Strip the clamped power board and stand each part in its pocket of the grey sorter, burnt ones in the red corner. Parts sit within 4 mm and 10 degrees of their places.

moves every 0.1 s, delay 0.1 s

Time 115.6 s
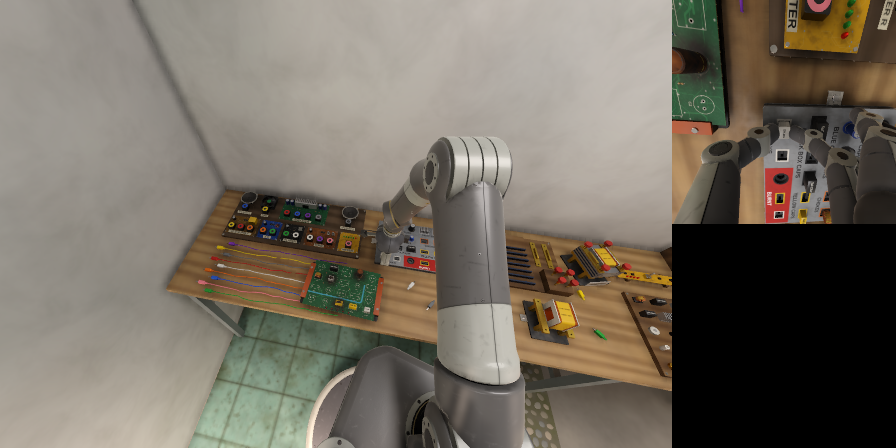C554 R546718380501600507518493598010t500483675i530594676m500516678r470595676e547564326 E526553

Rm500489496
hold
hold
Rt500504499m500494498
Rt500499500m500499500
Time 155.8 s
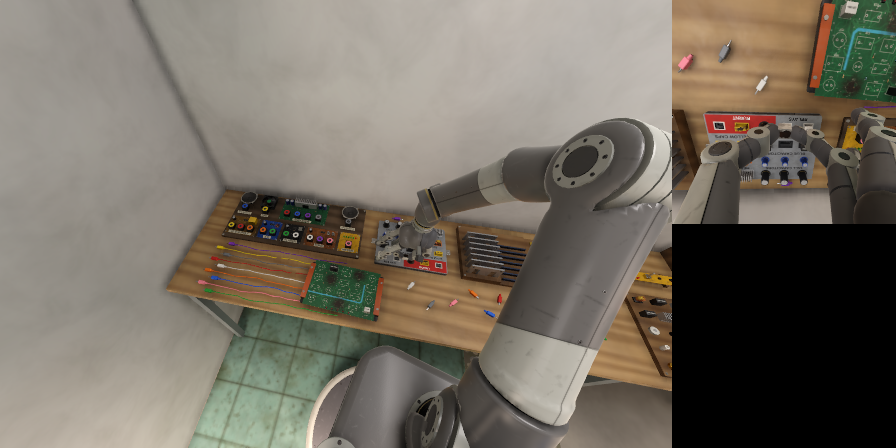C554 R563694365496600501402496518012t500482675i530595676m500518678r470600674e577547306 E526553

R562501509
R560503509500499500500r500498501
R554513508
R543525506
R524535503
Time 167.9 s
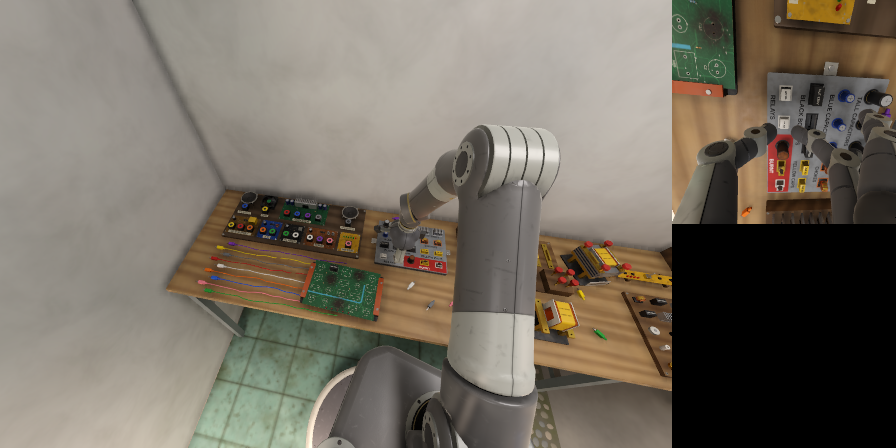C554 R554707377501600507517493598018t500478675i530607670m500520678r470606670e554556320 E526553

R437495487501501500500i500513490r500514490
R436499487501502500500i500510492r500509492
R437500486502502500500
R436500486502501499500r500502498
R437503486502501499500i500501499r500505496
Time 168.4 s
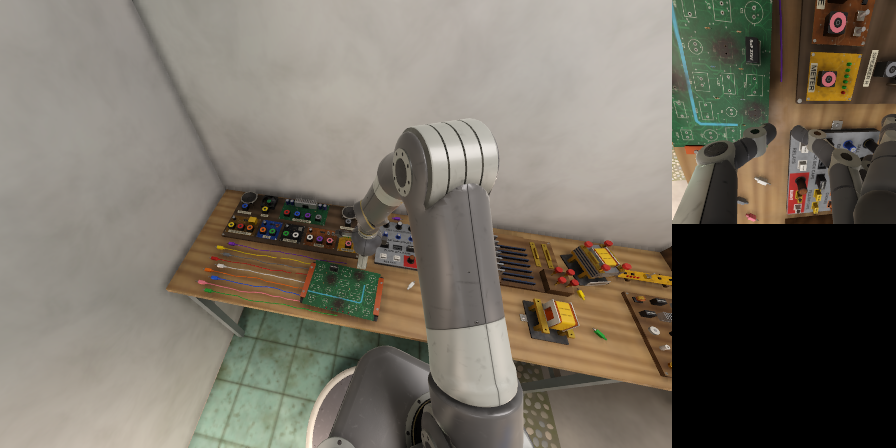C554 R520705369502600509520490597020t500478675i530624658m500521678r470620661e532551314 E526553

R441507488502502500500r500505496
R456514491r500504496
R474520494r500501499
R489520498501500500500r500501499
R498516499r500503497
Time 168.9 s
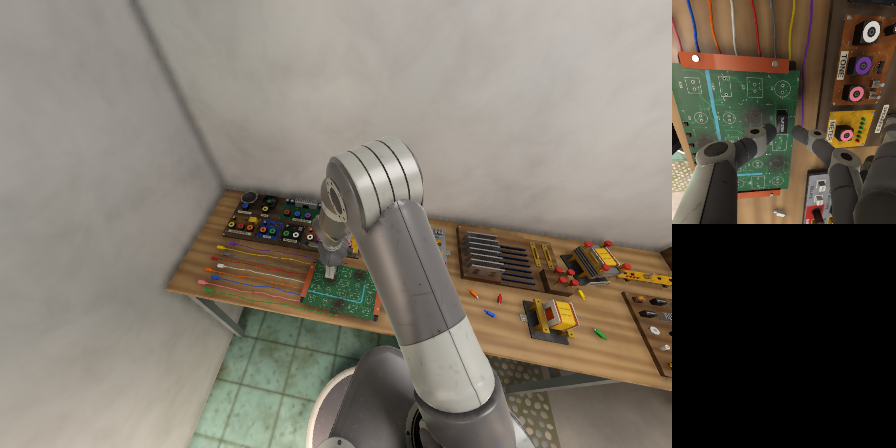C554 R497712364503599511522488597020t500478675i530624657m500521678r470622659e511556310 E526553

R500510500r500503497
R501506500
R501503500r500503497
hold
hold
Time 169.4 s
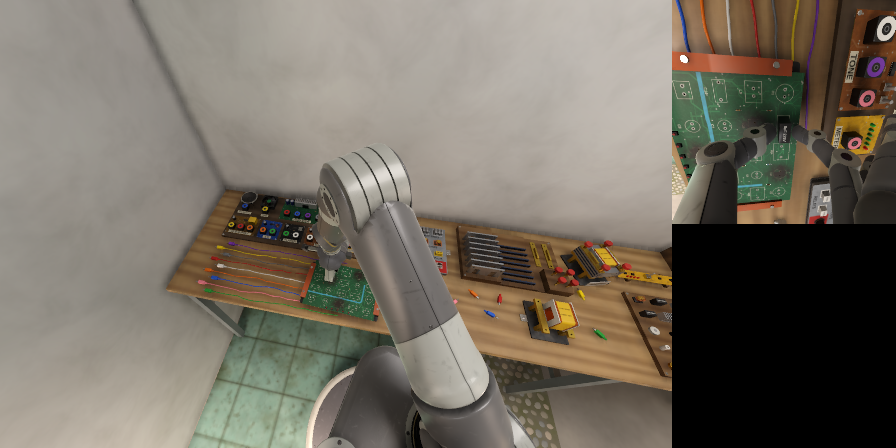C554 R496716364503599512522487597020t500478675i530624657m500521678r470622659e509560312 E526553

Rt500503501m500496500r500502498
Rt500504501m500495500
Rm500495500
Rt500505500m500499500r500503497
R500500500t500506500
Rt500506498m500490497r500503497
Rt500515493i500494505m500474488r500500499
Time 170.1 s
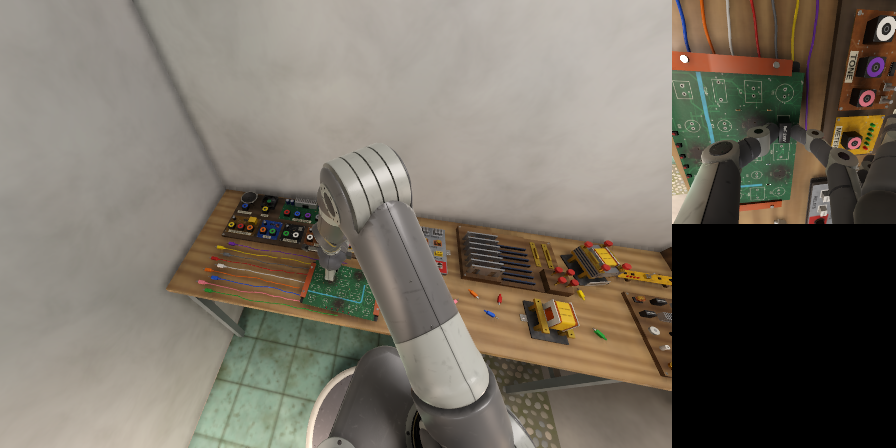C554 R496716364503599512522488597013t500482677i530624657m500519679r470621660e509560312 E526553

Rt500524487i500493506m500460478r500497503
R500499500t500527485i500492506m500458475r500494505
R500495500i500492506r500493505
R501489500i500492506r500493505
R502481501i500492505r500494504
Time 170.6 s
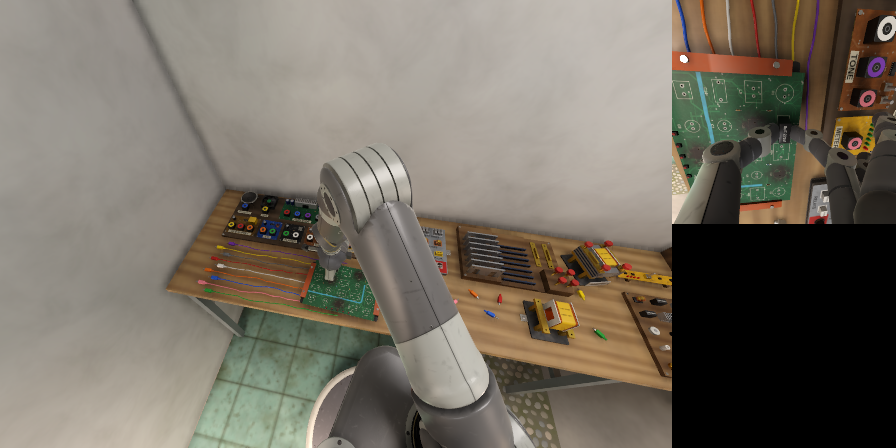C554 R497716363503599512522488597009t500484675i530615665m500516678r470613667e509560312 E526553

R507477502t500526487i500492505r500494504
R519481506i500492505r500494504
R531485512499499500500i500492505r500494503
R543490517i500492505
R551495521500499500500i500492504r500498501
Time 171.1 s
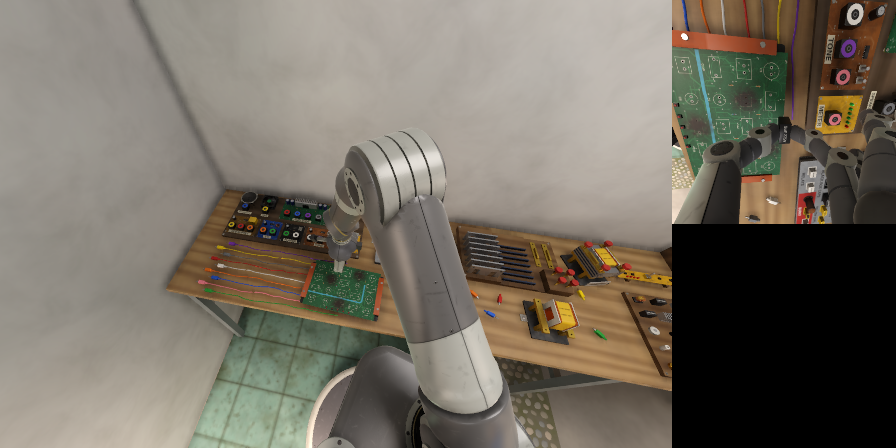C554 R507705368503599512521488597009t500484675i530603672m500516678r470604672e517552310 E526553

R555499522500498500500r500495502
R557500522
R557500521500499500500i500497501r500495502
R557500522r500495502
R556501522500499500500
